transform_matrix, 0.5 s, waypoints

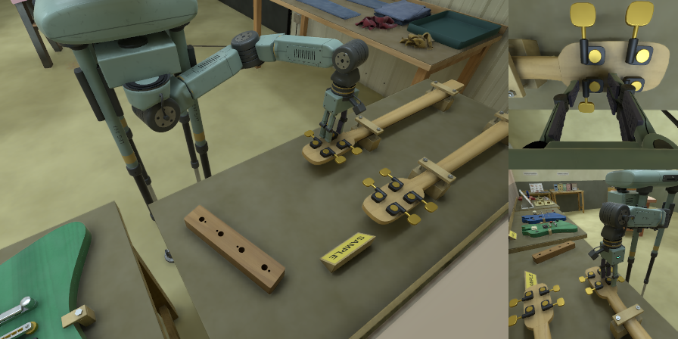R 488 485 99, 1 2 -100, 9 -100 -2, 48. Base. Camera 1001 -50 665, -62 30 -73, 45 89 -1
matrix: 0.996 0.088 0.007 0.488 0.088 -0.996 0.017 0.485 0.008 -0.017 -1.000 0.099; gripper: 0.048
base: 0.000 0.000 0.000

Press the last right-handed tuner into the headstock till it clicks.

matrix: 0.996 0.088 -0.003 0.487 0.088 -0.996 0.009 0.484 -0.002 -0.010 -1.000 0.112; gripper: 0.008
